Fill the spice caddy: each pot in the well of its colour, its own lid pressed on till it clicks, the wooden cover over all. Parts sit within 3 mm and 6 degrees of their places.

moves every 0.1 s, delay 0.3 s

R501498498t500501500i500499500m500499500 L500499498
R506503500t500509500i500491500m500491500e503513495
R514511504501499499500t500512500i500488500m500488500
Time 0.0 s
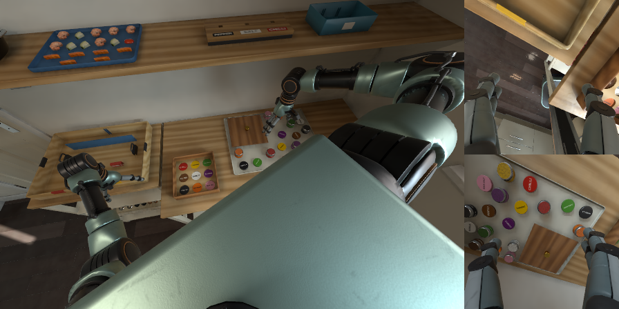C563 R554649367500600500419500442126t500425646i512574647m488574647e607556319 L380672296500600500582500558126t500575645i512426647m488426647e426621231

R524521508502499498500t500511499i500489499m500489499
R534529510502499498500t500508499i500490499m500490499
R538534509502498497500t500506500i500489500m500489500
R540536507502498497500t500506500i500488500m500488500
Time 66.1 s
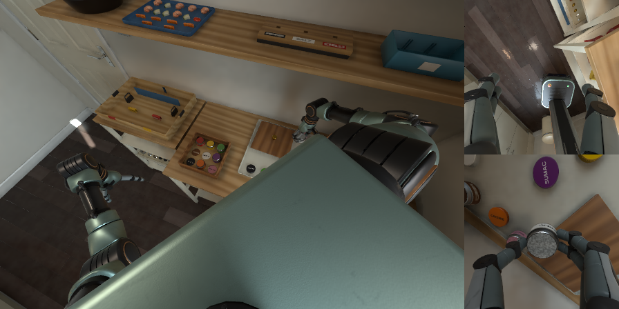C563 R596683374511599505409513461045t500469645i512531647m488531647e608584304 L380672296500600500582500558126t500575645i512426647m488426647e425621231

R448499491500518500500
R448499491500517500500
R448499492500517500500
R448498492500517500500
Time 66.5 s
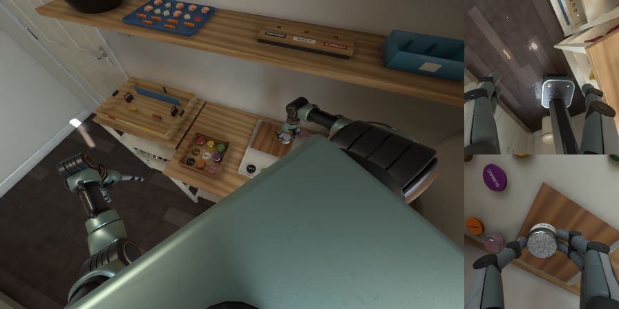C563 R573682371512599502402512486045t500469645i512531647m488531647e601597302 L380672296500600500582500558126t500575645i512426647m488426647e426621231

R446499492500517500500
R447499492500517500500
R448499492500517500500
R449499492500517500500
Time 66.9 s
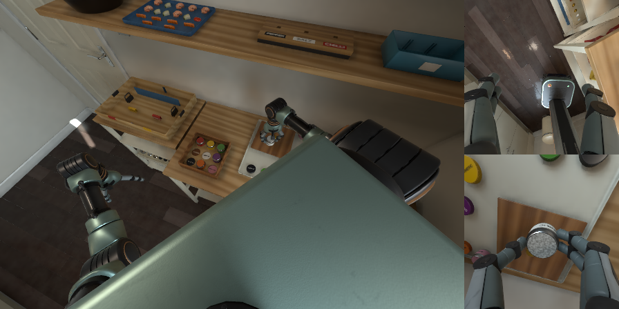C563 R551681367512599499401512512045t500469645i512531647m488531647e585612301 L380672296500600500582500558126t500575645i512426647m488426647e426621231

R449499492500517500500
R448499491500517500500
R447499491501517500500
R449499492501517500500
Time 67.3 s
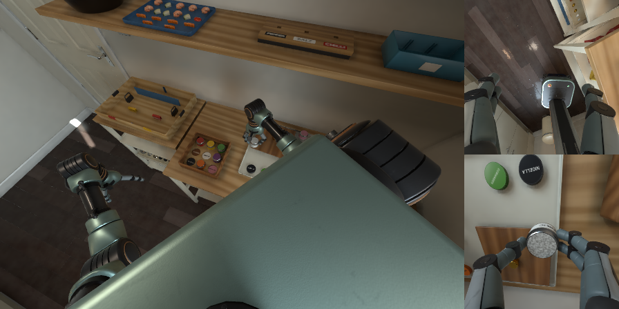C563 R528682365511599495408512537045t500469645i512531647m488531647e564622299 L380672296500600500582500558126t500575645i512426647m488426647e426621231

R449498492500517500500
R448498492500517500500
R449499492501517501500
R449499492501517501500
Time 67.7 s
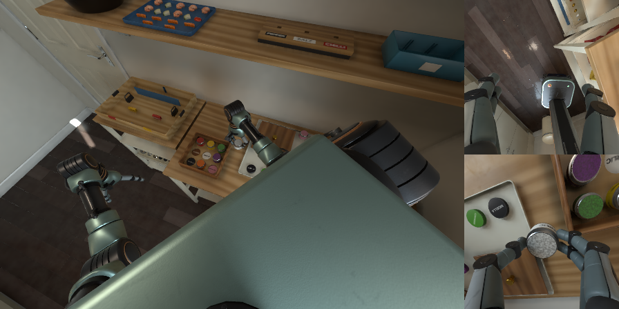C563 R505682361510599493421512559045t500469645i512531647m488531647e543625298 L380672296500600500582500558126t500575645i512426647m488426647e426621231

R449499492500517500500
R450501493500517500500
R460505494500514501500
R472507495500510501500
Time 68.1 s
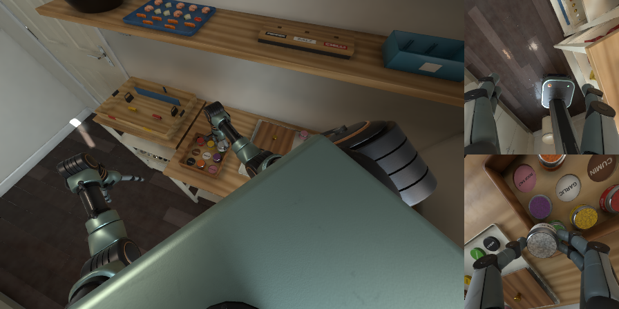C563 R483682358508599491439512578045t500469645i512531647m488531647e524622298 L380672295500600500582500558126t500575645i512426647m488426647e426621231

R487505497501506501500
hold
R502499499500500500500
hold
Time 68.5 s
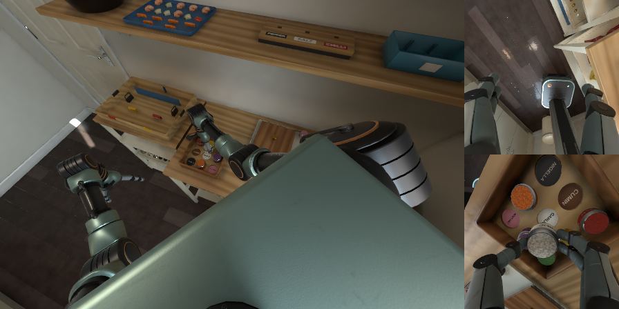C563 R465684356506599489456513589045t500469645i512531647m488531647e512615301 L380672295500600500582500558126t500575645i512426647m488426647e427621231

R501499499
R501499499
hold
R500502499
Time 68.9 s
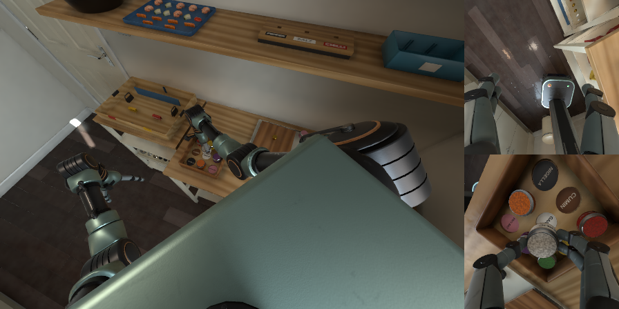C563 R464685356506599489458512590045t500469645i512531647m488531647e511615301 L380672295500600500582500558126t500575645i512426647m488426647e426621231

R496508498
R494514497500501500500
R496520498
R499521499
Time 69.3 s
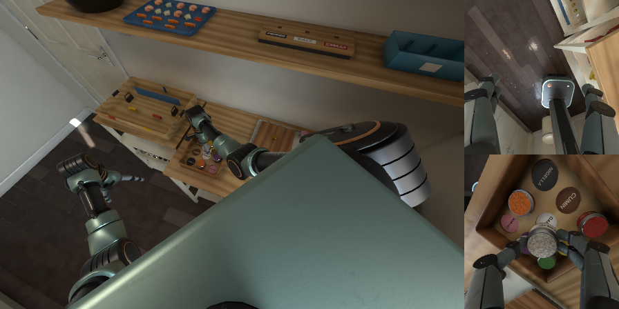C563 R464685356506599489458512590045t500469645i512531647m488531647e511615301 L380672295500600500582500558126t500575645i512426647m488426647e427621231

R501518499
R501514499
R501509499
R501505499
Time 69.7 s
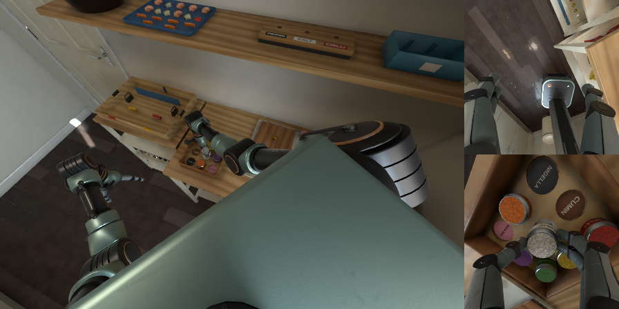C563 R462694355506599489459513590045t500469645i512531647m488531647e509612304 L380672295500600500582500558126t500575645i512426647m488426647e427621231

R501503499
R501502499
hold
hold
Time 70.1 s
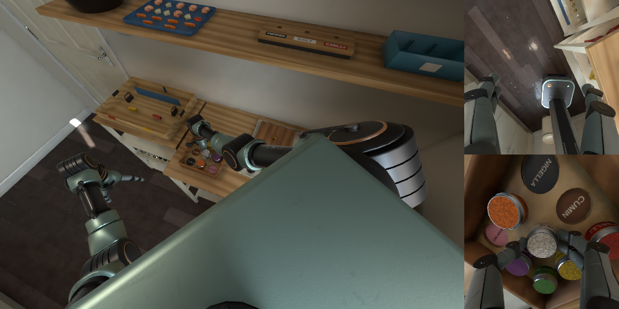C563 R462699355506599489459513590045t500469645i512531647m488531647e507609306 L380672295500600500582500558126t500575645i512426647m488426647e427621231

Rt500508498i500495499m500494499
R502499499t500503500i500498500m500498500
Rt500499500i500501500m500501500
Rt500498500i500502500m500502500
R501498498t500497500i500504500m500504500
R501496499
R501489499m500502500
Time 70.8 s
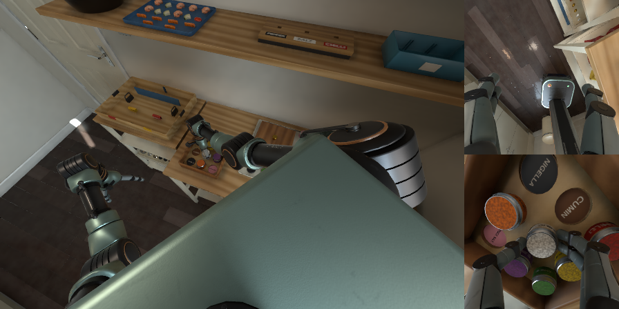C563 R461699356506599489459512590047t500467646i512531647m488531647e507609307 L380672296500600500582500558126t500575645i512426647m488426647e427621231

R502479498
R505466499i500501500
R511459502500501500500
R527470508500507500500
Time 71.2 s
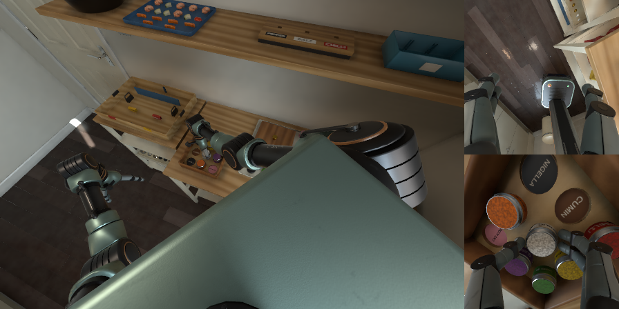C563 R462698356506599489459512590053t500464646i512534646m488535647e508610306 L380672295500600500582500558126t500575645i512426647m488426647e427621231

R543487513500515500500
R553495516499521500500
R554496517499525500500
R553496517500527500500
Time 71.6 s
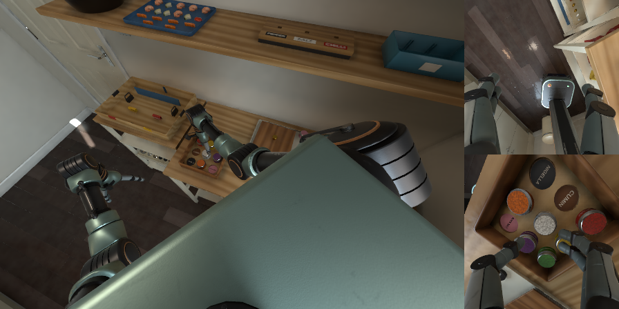C563 R467684357505599489462512592053t500464646i512535646m488535647e514616301 L380672296500600500582500558126t500575645i512426647m488426647e427621231

R551496516500526500500
R550495515500526500500
R551494515500527500500
R551493515500526500500
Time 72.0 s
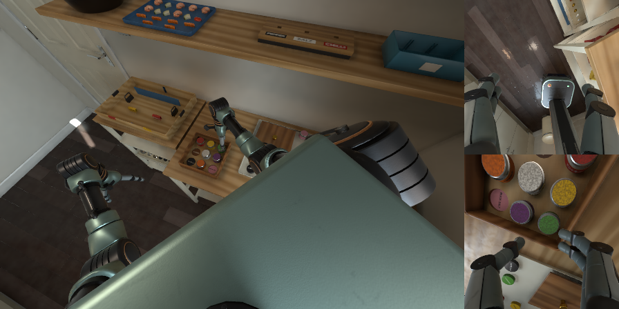C563 R489682364500599488497512599054t500464646i512535646m488535647e532621304 L380672295500600500582500558126t500575645i512426647m488426647e426621230

R551492516500526500500
R551491516500526500500
R551490515500526500500
R550490514500526500500
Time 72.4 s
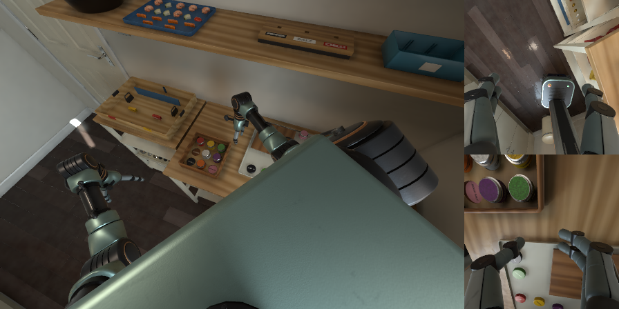C563 R511680372496599489535512593054t500464646i512535646m488535647e552620308 L380672295500600500582500558126t500575645i512426647m488426647e426621231

R549490514500526500500
R550489515500527500500
R549487515500526500500
R549486515500526500500
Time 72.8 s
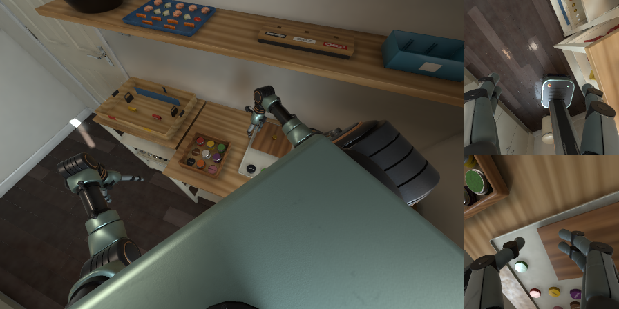C563 R532676379492599491568512572054t500464646i512535646m488535647e571613311 L380672295500600500582500558126t500575645i512426647m488426647e426621231

R548486514500526500500
R548486514501526500500
R548485513501526500500
R548484513500526500500
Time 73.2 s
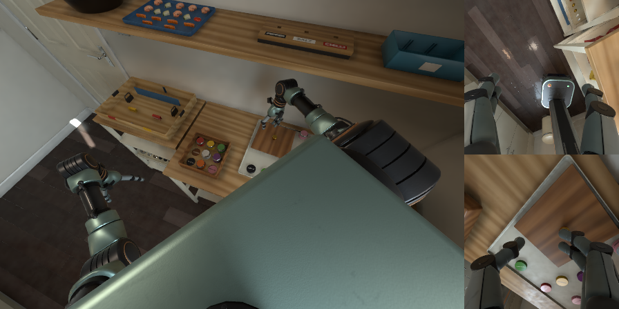C563 R554671386489599495591512539054t500464646i512535646m488535647e586602314 L380672296500600500582500558126t500575645i512426647m488426647e426621231

R547483514500526500500
R538486511500521500500
R528489507501515500500
R514493503501508499500
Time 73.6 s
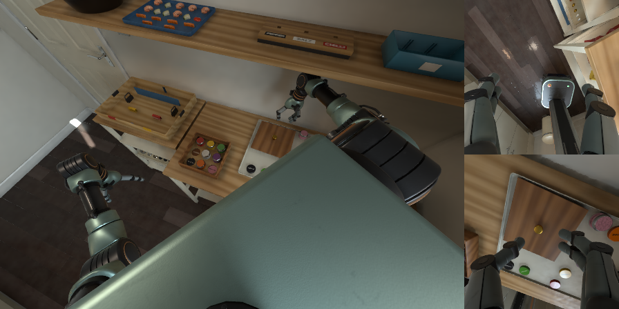C563 R575665393487599500599513500054t500464646i512535646m488535647e595591316 L380672296500600500582500558126t500575645i512426647m488426647e426621231

hold
R500499498500500500500
hold
hold
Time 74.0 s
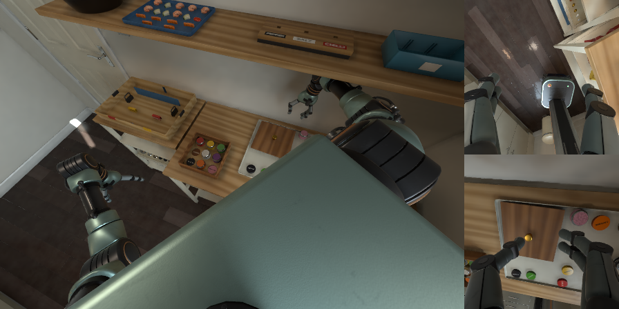C563 R588661397488599503596513477054t500464646i512535646m488535647e598586317 L380672295500600500582500558126t500575645i512426647m488426647e425621231

R499498498
B495496500
B485490500
B474483500
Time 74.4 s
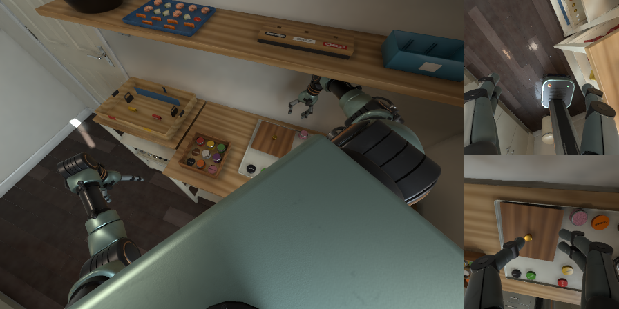C563 R588661397488599503596513477054t500464646i512535646m488535647e598586317 L380672295500600500582500558126t500575645i512426647m488426647e426621231

B466478500
B458472500
B452468500
B448465500
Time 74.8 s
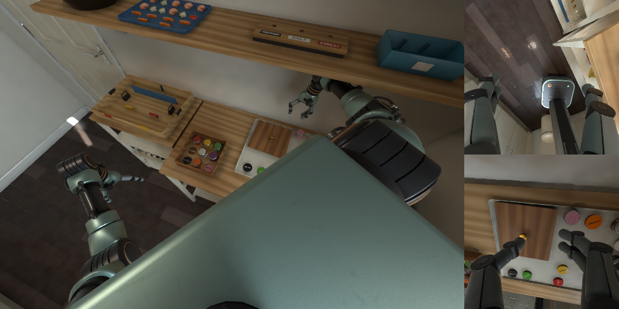C563 R589661397488599503597512477054t500464646i512535646m488535647e599586317 L381672295500600500582500558126t500575645i512426647m488426647e427621230

B447465500
B448466499
B450467499
B457471500
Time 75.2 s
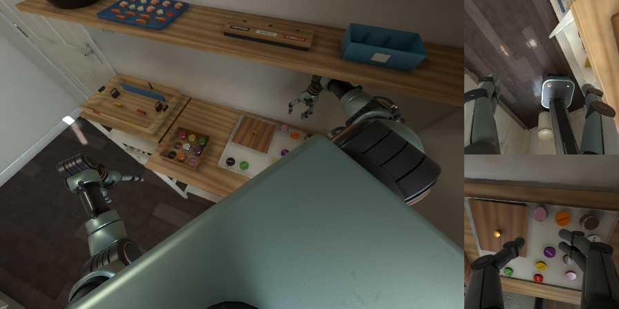C563 R588661397487599503596513477054t500464646i512535646m488535647e594586319 L380671295500600500582500558126t500575645i512426647m488426647e422621232

B462474500
B471481500
B481487500
B491494500
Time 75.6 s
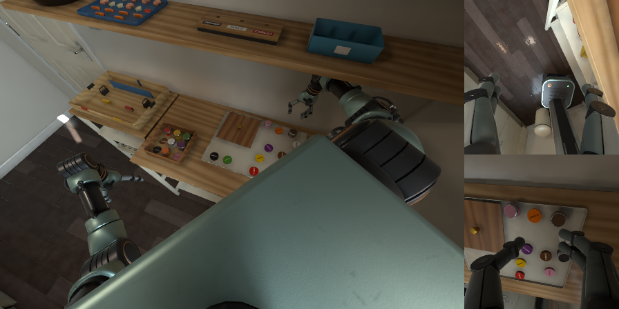C563 R587661398487599503596513477054t500464646i512535646m488535647e594586319 L379671296500600500582500558126t500575645i512426647m488426647e422621232

hold
hold
hold
hold
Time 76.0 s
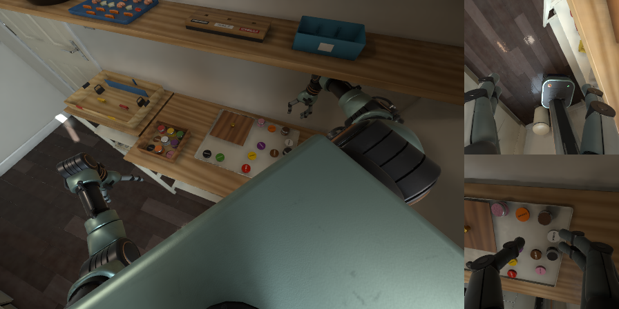C563 R586661398487599503596513477054t500464646i512535646m488535647e596586318 L379671296499600500582500558126t500575645i512426647m488426647e423621231

hold
hold
hold
hold
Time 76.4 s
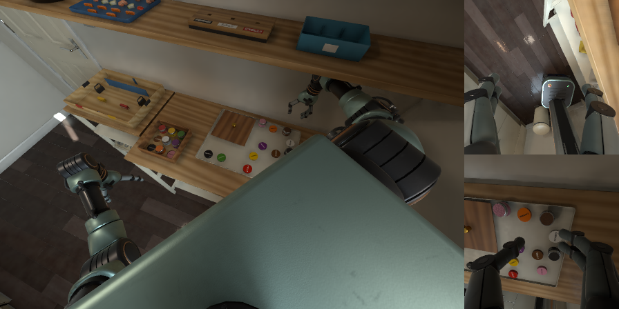C563 R588661397488599503596513477054t500464646i512535646m488535647e598586317 L380672295500600500582500558126t500575645i512426647m488426647e426621230

hold
hold
R501501498e499504501 L501502498e500503501
R501508498e499510501 L501508498e500509501
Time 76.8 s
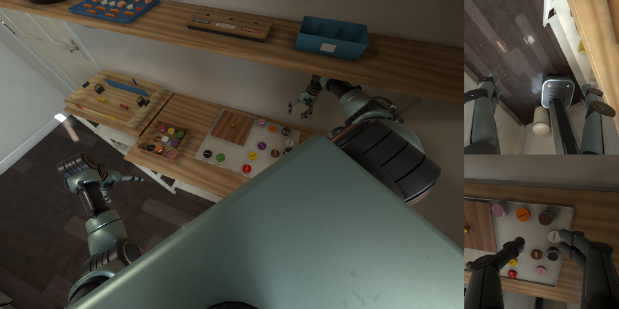C563 R588661397488599503596513477054t500464646i512535646m488535647e597586317 L380672296500600500582500558126t500575645i512426647m488426647e425621231

R501516498e499518501 L501516498e500516501
R500521498e497523501 L500522499e499520501
R499525498e495526501 L499527499e500521501
R499523498e496524501 L499524499e500520501
